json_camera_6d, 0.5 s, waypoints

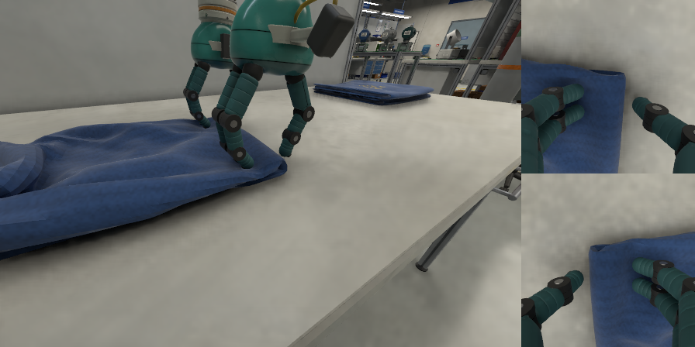R 6 -31 239, -7 86 50, -85 20 -48, 48, tips 0 -33 146, 12 32 147, -12 32 147. L -80 -111 370, -8 87 49, 86 -18 47, 48, tips 0 33 145, 12 -32 147, -12 -32 146. Base. Head 0 32. Camera 929, 0 -85 -53
{"right": {"position": [0.006, -0.031, 0.239], "rotation": [0.514, 0.461, -0.724, -0.855, 0.204, -0.477], "gripper": 0.048, "thumb": [0.000, -0.033, 0.146], "index": [0.012, 0.032, 0.147], "middle": [-0.012, 0.032, 0.147]}, "left": {"position": [-0.080, -0.111, 0.370], "rotation": [-0.499, -0.460, 0.735, 0.863, -0.183, 0.471], "gripper": 0.048, "thumb": [0.000, 0.033, 0.145], "index": [0.012, -0.032, 0.147], "middle": [-0.012, -0.032, 0.146]}, "base": [0.000, 0.000, 0.000], "head": [-0.001, 0.560]}

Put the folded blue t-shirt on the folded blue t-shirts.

{"right": {"position": [0.006, -0.024, 0.243], "rotation": [0.515, 0.460, -0.723, -0.854, 0.206, -0.478], "gripper": 0.048, "thumb": [0.000, -0.034, 0.146], "index": [0.012, 0.031, 0.147], "middle": [-0.012, 0.032, 0.147]}, "left": {"position": [-0.081, -0.106, 0.373], "rotation": [-0.499, -0.460, 0.735, 0.863, -0.183, 0.471], "gripper": 0.048, "thumb": [0.000, 0.034, 0.145], "index": [0.012, -0.032, 0.146], "middle": [-0.012, -0.031, 0.146]}, "base": [0.000, 0.000, 0.000], "head": [-0.001, 0.560]}
